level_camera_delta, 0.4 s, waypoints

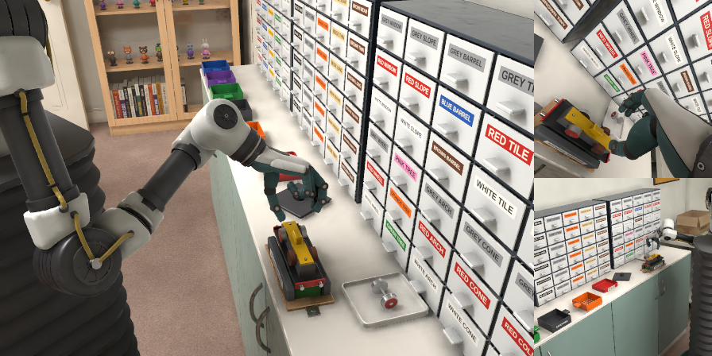R 49 488 740, 22 94 -25, 95 -16 25, 52, tips 15 13 124, 23 80 125, 6 80 125, -10 40 67, -21 39 60. Base. Camera 646, -1 49 87, 100 2 0

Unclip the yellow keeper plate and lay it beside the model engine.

R500508501500500500490t500506500i500495500m500495500l500500500
